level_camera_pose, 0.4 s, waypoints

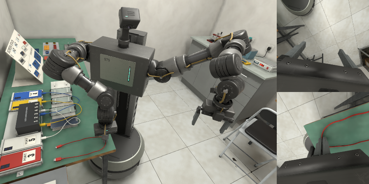R -77 747 535, 0 100 0, -94 0 -33, 2. L 371 492 466, 0 100 0, 96 0 -27, 110. Base. Camera 765, 8 60 80, 99 -14 0
R481687384500600500406500467002 L593623367500600500596500473110 B500500500

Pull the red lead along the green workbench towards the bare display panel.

R482688384500600500406500467000
